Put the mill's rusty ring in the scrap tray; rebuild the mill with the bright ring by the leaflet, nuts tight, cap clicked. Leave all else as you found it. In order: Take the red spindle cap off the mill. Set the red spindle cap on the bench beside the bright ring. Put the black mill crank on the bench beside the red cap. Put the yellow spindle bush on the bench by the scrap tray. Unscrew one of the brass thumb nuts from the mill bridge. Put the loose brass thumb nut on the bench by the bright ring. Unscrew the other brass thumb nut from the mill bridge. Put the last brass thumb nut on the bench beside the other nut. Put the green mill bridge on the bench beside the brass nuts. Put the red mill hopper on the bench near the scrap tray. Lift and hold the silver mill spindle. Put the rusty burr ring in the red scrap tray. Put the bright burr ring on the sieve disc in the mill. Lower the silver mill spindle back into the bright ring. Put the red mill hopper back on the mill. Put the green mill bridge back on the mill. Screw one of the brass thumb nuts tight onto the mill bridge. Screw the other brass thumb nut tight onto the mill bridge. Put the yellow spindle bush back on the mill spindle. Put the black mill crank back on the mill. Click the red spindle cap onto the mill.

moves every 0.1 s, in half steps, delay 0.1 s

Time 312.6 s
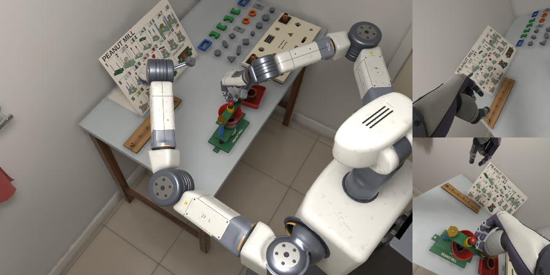C558 R511755456501600500417501555002t515537625i524554626m506554626r490540566l479539560e611704469 L450737454499600500544500410015t515475625i515432625m506457574r490460566l479460559e466721356

R500504500t500505500m500497499
R500508500t500503499i499497499m500497499
R500510500t501507498i499496498m500496498r500500498l500501499
R500512500r500500497l501500497
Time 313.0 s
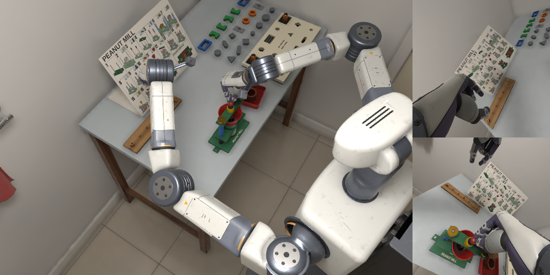C558 R511756456501600500417501555000t515541625i524550626m506550626r490540566l479539560e611705469 L450737454499600500544500410015t515475625i515432625m506457574r490460566l479460559e466721356

R500512500t501504499i499499499m500498499r500500497l501500497
R502512500r500500497l500500498
R502516500t501507498i499494499m499496499r500501498
R500520500l500501499
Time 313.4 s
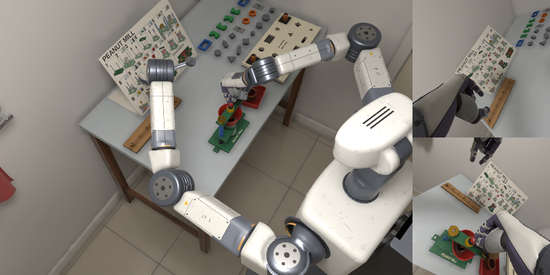C558 R511757456500600500417500555000t515542624i523551625m506550625r490540562l479539556e611705469 L450737454499600500544500410015t515475625i515432625m506457574r490460566l479460559e466721356

R500524500m500496498
R502528500e498502500
R502532500
R500536500 L497502504
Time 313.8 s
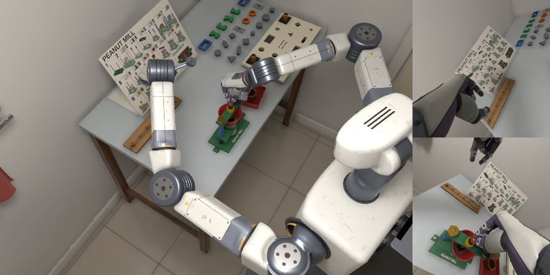C558 R511757456499600500417499555000t515541624i525549625m507549625r490541562l479540556e611705469 L450737453499600500544500410015t515475625i515432625m506457574r490460566l479460559e466721356

R497502504500500500500 L497504505
hold
Rt500504498i498498499m499499499
R500504500t501507497i498496498m499496498
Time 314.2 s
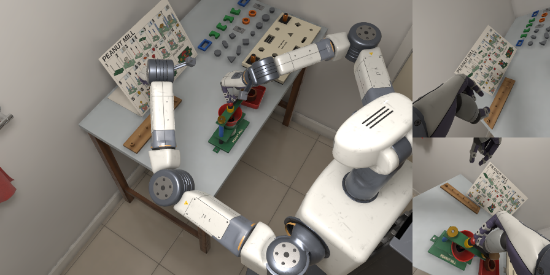C558 R511757457499600500416499555000t515541625i524549625m507549625r490541562l479540556e611705469 L450738454499600500544500410015t515475625i515432625m506457574r490460566l479460559e467721356

hold
Rt501507498
R500504502
R500496500
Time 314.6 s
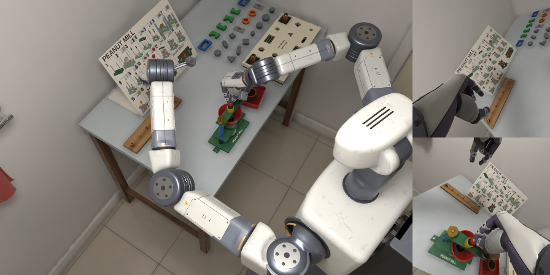C558 R511757457499600501416499555000t515541624i524549625m506549625r490541562l479540556e611705469 L450737454499600500544500410015t515475625i515432625m506457574r490460566l479460559e467721356

R502480498
R505464497t501504499i499498500m500499500
R511458496t500489501i503513503m501514502r500500501l500500501
R517460497t500468502i502532503m501532503r500499503l500500502
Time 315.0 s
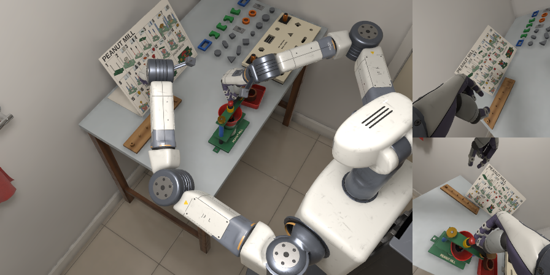C558 R511752456499600500417499555000t515541624i524550626m506550625r490541562l479540556e612704469 L450738454499600500544500410015t515475625i515432625m506457574r490460566l479460559e467721356

R518462500t500460500i500540500m500541500r500499504
R522466501t500470499i499525499r500500502l500500502
R525470499i498516497m499515497r500500502
R527470499t500495499e525486497
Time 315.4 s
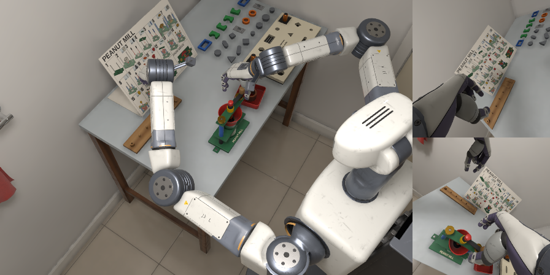C558 R516745456499600501417499555073t515502625i525588627m507592626r490540565l478540558e616701469 L450738454499600500544500410015t515475625i515432625m506457574r490460566l479460559e467721356

R529470500e527482496
R529472498l501499501
R529474498
R531474500
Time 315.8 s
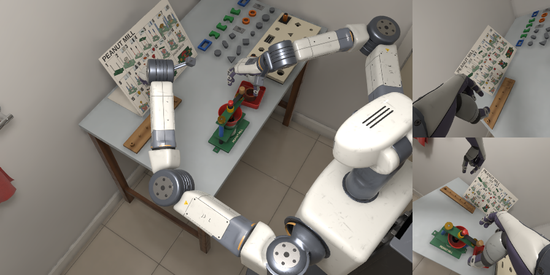C558 R522739456499600501417499555080t515500624i524595625m506595625r490540566l479539559e621698468 L450738454499600500544500410015t515475625i515432625m506457574r490460566l479460559e467721356

R533476499
R533476499
R531476498
R533478499
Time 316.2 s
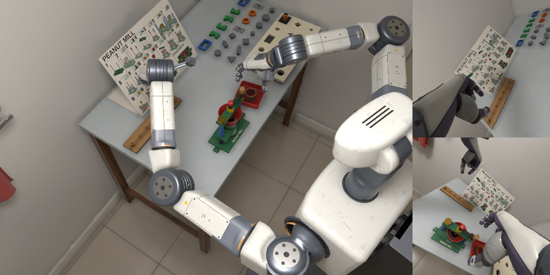C558 R528734455499600501417499555080t515500624i524595625m506595625r490540566l479539560e628697467 L450738454499600500544500410015t515475625i515432625m506457574r490460566l479460559e467721356

R535480499
R535482499
R537486500
R535494497
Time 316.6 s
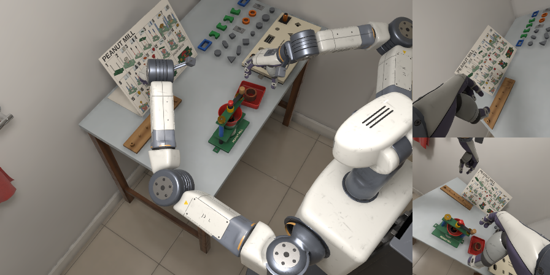C558 R535730455499600501416499555080t515500624i524595625m506595625r490540566l479539560e634697466 L450738454499600500544500410015t515475625i515432625m506457574r490460566l479460559e467721356

R527506497
R515512499
R506510501
hold
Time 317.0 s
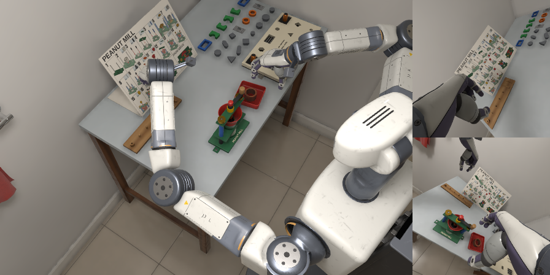C558 R540731455499600501417499555080t515500624i524595625m506595625r490540566l479539560e640699464 L450738454499600500544500410015t515475625i515432625m506457574r490460566l479460559e467721356

hold
hold
hold
hold
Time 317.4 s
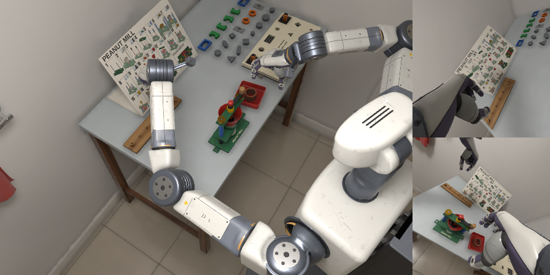C558 R540731455499600501417499555080t515500624i524595625m506595625r490540566l479539560e640699464 L450738454499600500544500410015t515475625i515432625m506457574r490460566l479460559e467721356

hold
hold
hold
hold
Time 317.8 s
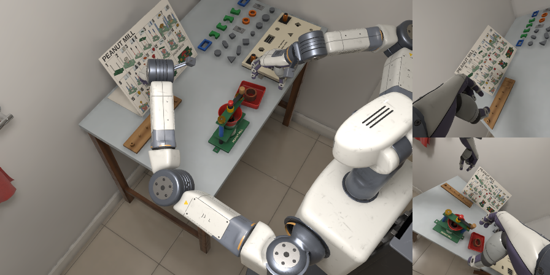C558 R540731455499600501417499555080t515500624i524595625m506595625r490540566l479539560e640699464 L450738454499600500544500410015t515475625i515432625m506457574r490460566l479460559e467721356

done
